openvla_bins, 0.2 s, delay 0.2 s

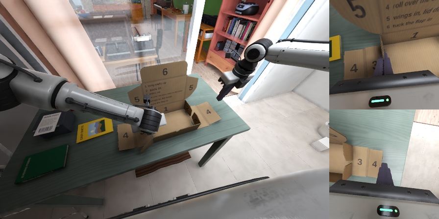R 293 -62 585, -6 52 85, 95 -23 21, 0. L -85 77 567, -16 17 97, 95 -23 20, 2. Base. Head -12 49. Camera 1297, 0 -66 -75

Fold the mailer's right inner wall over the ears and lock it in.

126 148 151 128 128 128 0 128 129 129 129 128 128 0 128 128 128 128 128
